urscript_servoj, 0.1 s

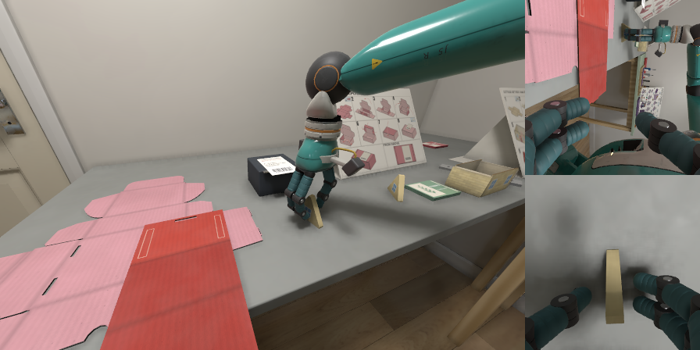R joints 89 43 -84 86 -94 74 120, 508 -102 833, 1 1 -100, -54 84 0, 36, tips 0 -27 146, 12 26 146, -12 26 147. L joints -29 52 25 120 -49 69 -86, 245 301 919, 31 -90 -31, 10 -29 95, 40, tips 0 29 145, 12 -28 147, -12 -29 146. Torso joints 467. Base. Head 0 25. Camera 200 0 1049, 91 0 -42, 0 -100 0
servoj([1.5598, 0.7469, -1.4615, 1.5051, -1.6402, 1.3002, 2.0971]) # right
rq_move(182) # right
set_thumb([0.000, -0.027, 0.146]) # right
set_index([0.012, 0.026, 0.146]) # right
set_middle([-0.012, 0.026, 0.147]) # right
servoj([-0.5020, 0.9075, 0.4323, 2.0979, -0.8633, 1.2023, -1.5085]) # left
rq_move(174) # left
set_thumb([0.000, 0.029, 0.145]) # left
set_index([0.012, -0.028, 0.147]) # left
set_middle([-0.012, -0.029, 0.146]) # left
set_torso([0.467])
set_base([0.000, 0.000, 0.0000])
set_head([0.0000, 0.4375])

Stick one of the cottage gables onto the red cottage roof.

rq_move(200) # right
set_thumb([0.000, -0.022, 0.146]) # right
set_index([0.012, 0.022, 0.146]) # right
set_middle([-0.012, 0.020, 0.147]) # right
rq_move(173) # left
set_index([0.012, -0.028, 0.146]) # left
set_middle([-0.012, -0.028, 0.146]) # left
set_base([0.000, 0.000, 0.0002])
set_head([-0.0028, 0.4375])
